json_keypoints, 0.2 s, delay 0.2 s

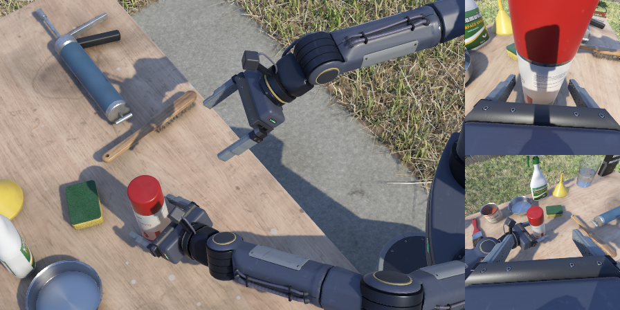R 619 84 274, 75 32 -58, 40 -92 0, 110. L 753 170 52, 78 -46 -42, -51 -86 0, 99. Camera 417 773 1268, 14 -53 -83, -98 -17 -6
{"right": {"points": [529.3, 45.6, 343.1, 593.4, 144.1, 273.7, 644.8, 24.7, 273.4]}, "left": {"points": [659.7, 225.8, 102.7, 722.8, 118.9, 52.3, 783.5, 221.5, 51.8]}}

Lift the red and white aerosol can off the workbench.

{"right": {"points": [529.2, 45.8, 343.2, 593.3, 144.3, 273.8, 644.7, 25.0, 273.5]}, "left": {"points": [662.0, 223.2, 100.9, 738.4, 138.3, 50.3, 773.3, 198.4, 50.0]}}
